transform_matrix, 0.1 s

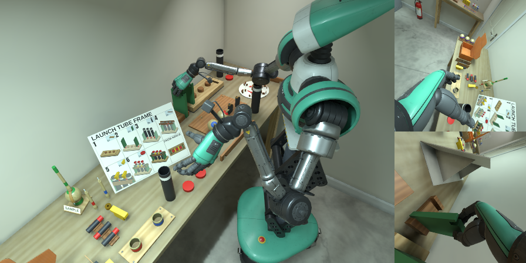R 602 -340 173, 48 -28 -83, 51 86 0, 15, tips 16 29 125, 24 59 126, 6 60 125, -10 40 66, -22 39 59. L 440 340 452, 72 -43 -54, -21 -88 42, 96, tips 15 12 123, 21 -106 124, 4 -106 125, -13 -107 122, -28 -104 102. Base. Camera 300 863 1057, 12 -71 -70, -99 -11 -6
right matrix: -0.716 0.508 0.479 0.602 0.422 0.861 -0.283 -0.340 -0.556 0.000 -0.831 0.173; gripper: 0.015; thumb: 0.016 0.029 0.125; index: 0.024 0.059 0.126; middle: 0.006 0.060 0.125; ring: -0.010 0.040 0.066; little: -0.022 0.039 0.059
left matrix: 0.658 -0.206 0.724 0.440 0.193 -0.884 -0.426 0.340 0.728 0.420 -0.542 0.452; gripper: 0.096; thumb: 0.015 0.012 0.123; index: 0.021 -0.106 0.124; middle: 0.004 -0.106 0.125; ring: -0.013 -0.107 0.122; little: -0.028 -0.104 0.102
base: 0.000 0.000 0.000

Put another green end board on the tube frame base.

right matrix: -0.716 0.509 0.479 0.602 0.423 0.861 -0.283 -0.340 -0.556 0.000 -0.831 0.192; gripper: 0.000; thumb: 0.016 0.042 0.121; index: 0.023 0.052 0.123; middle: 0.006 0.054 0.122; ring: -0.010 0.040 0.063; little: -0.021 0.039 0.056
